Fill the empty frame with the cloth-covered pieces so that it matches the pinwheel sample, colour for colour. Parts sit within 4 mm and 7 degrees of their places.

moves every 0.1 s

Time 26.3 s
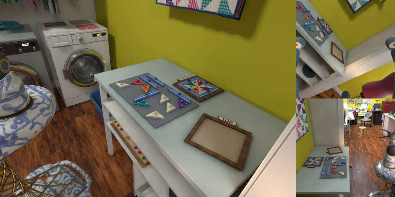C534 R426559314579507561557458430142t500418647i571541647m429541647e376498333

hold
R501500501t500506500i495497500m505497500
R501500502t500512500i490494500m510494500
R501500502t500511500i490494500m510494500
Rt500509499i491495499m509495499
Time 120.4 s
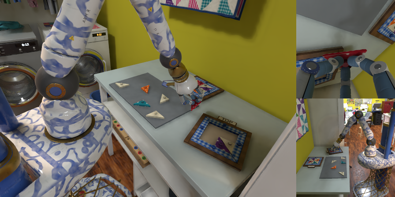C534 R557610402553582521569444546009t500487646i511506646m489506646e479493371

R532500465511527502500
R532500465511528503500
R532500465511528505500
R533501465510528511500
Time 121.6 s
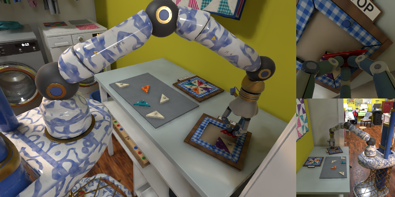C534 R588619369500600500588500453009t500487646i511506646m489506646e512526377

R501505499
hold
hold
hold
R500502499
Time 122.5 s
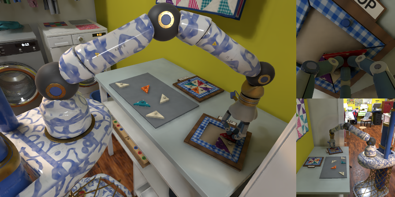C534 R588622369501600500588500453009t500487646i511506646m489506646e513528376

R500507500
R502506499
R503505498
R502504498
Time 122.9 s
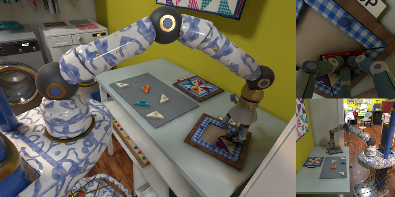C534 R589625368500600501588500453009t500487646i511506646m489506646e515530376

R500503500
R500502500
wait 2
Rt500502499i497498498m503499498
Rt500501500i499500500m501500500
Rt500499500i501501500m499500500
Rt500498500i502501500m499501500
Rt500497500i502501500m498501500
Rt500497500i503502500m497502500
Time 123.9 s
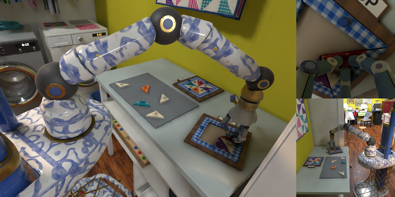C534 R589626368501600501588500453013t500485646i513507646m487507646e515531376

Rt500496500i503502500m497502500
Ri503502500m497502500
R500497500m497502500
R500490500t500498501
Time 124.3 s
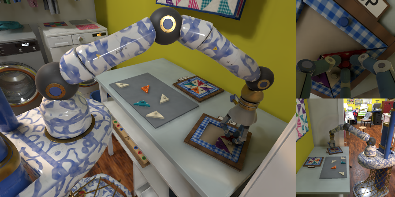C534 R589625368500600501588500453020t500482646i515509646m484509646e515530376

R498483501t500500501m500500501
R493478503500500499500
R485477507500498495500
R474477512499496489500
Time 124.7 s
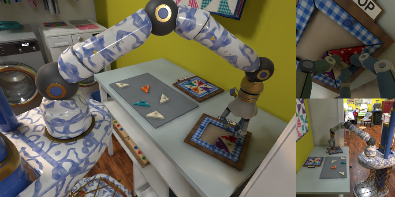C534 R586617370504600501588497453020t500482647i516509646m484509647e510522377

R462480517497491482500
R451484522496485477500
R444489525494481475500
R441494525493479477500
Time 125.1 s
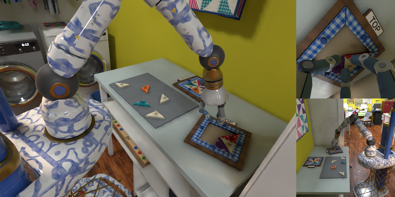C534 R568610378535594500590466472020t500482647i516509646m484509647e485498380

R442497525493478483500
R443499525493477491500
R444501524493477503500
R446503525492477517500
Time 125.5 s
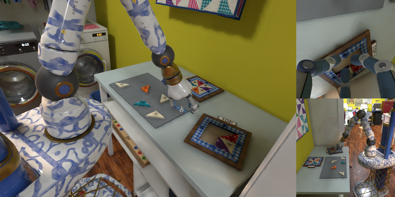C534 R544609389548588506587452506020t500482647i516509646m484509647e466489377

R450505524491477525500
R456508522491478527500
R461511518492480525500
R469514515494484520500e512508515
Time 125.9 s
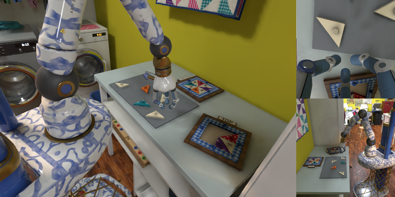C534 R525612397518598505591481537020t500482647i516509646m484509647e465489378

R476516512496489514500e512509516
R484515508498494508500e511507513
R490512504499497505500e509505508
R495508502
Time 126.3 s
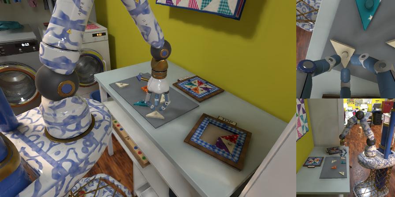C534 R515618401501600500587499550020t500482647i516509646m484509647e469492384

R499504501
hold
hold
hold
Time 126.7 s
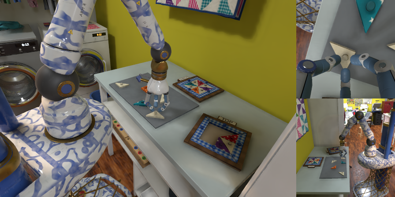C534 R515620401500600500586500551020t500482647i516509646m484509647e469492385

R500504499
R500508499
R500510499
R500510499
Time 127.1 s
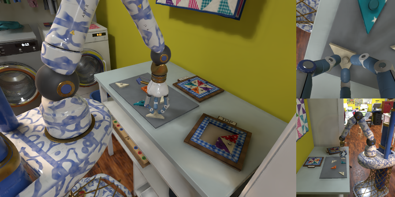C534 R515623401500600500586500551020t500482647i516509646m484509647e471493386

R500509499
R500506500
R500503500
hold
R500501500m500501500
hold
Rt500503500i498499501m503499500
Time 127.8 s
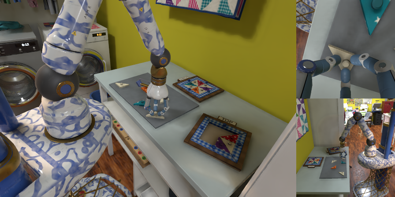C534 R515625401500600500586500551020t500482647i516509646m484509647e473494387

Rt500505500i496498500m504498500
Rt500505500m504497500
Rt500505500i495498500m505497500
Rt500505500i496498500m504497500
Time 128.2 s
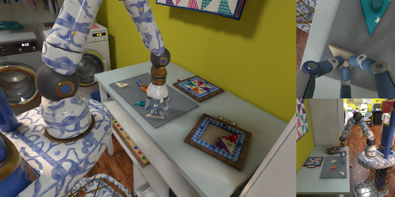C534 R515625401500600500586500551011t500487647i513507647m489507647e473494387

Rt500502499i498499499m502499499
Rt500505497i494497496m506497496
Rt500506496i493496495m507496495
Rt500505497
Ri494496497
Rm506496497
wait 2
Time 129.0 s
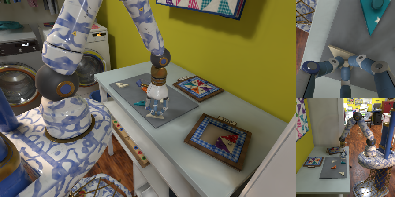C534 R515625401500600500586500551009t500488646i512507646m489506646e473495387

R500494500
R500487500
R502481499
R505478499
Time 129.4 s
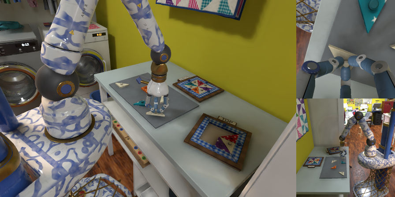C534 R515621401500600500586500551009t500488646i512507646m489506646e470492385

R513478496500500498500
R522480492501499495500
R534483487502497489500
R543487484502496482500
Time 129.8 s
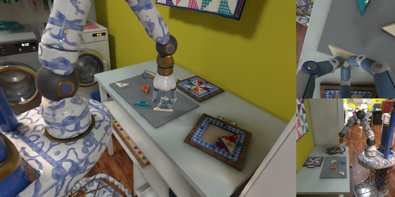C534 R524612398508600502585492552009t500488646i512507646m489506646e467490380

R549492482502495474500
R552496480500493469500
R555498479497493473500
R557500480495493482500
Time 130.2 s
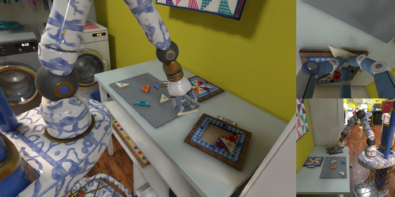C534 R547610390543590505571462559009t500488646i512507646m489506646e470490378

R558502480493494493500
R558503480493494503500
R554506483494493514500
R550509483496493522500
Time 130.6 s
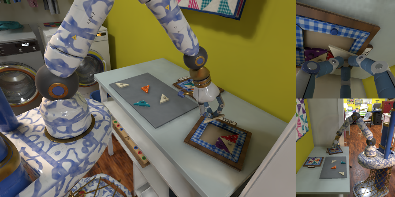C534 R571611383540592501566470569009t500488646i512507646m489506646e487499375

R542513486498495527500
R533515489500496527500
R523514493501497521500
R515512495501498513500
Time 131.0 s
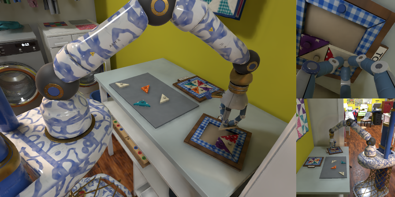C534 R585617378504600501568497574009t500488646i512507646m489506646e509519370

R508508498501499506500
R503505499
hold
R500500500
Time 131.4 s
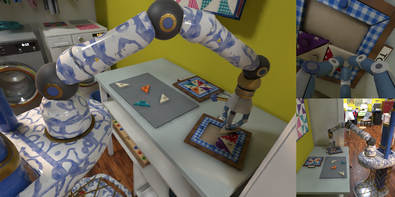C534 R586620377498600501567500574009t500488646i512507646m489506646e513525369

hold
hold
R500502501499500499500
R500504501
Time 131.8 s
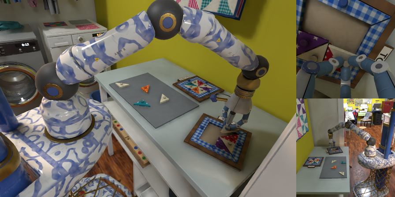C534 R587620377499600501567500574009t500488646i512507646m489506646e513525369

R500506500499499500500
R500506499
R500507500
R500507500
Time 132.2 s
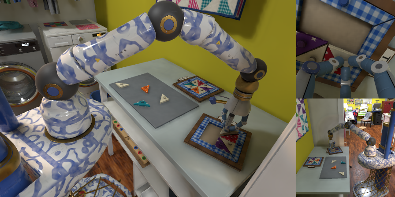C534 R587623377499600500566500575009t500488646i512507646m489506646e514526370

R501507500
R503505499
R503504500
R501503500
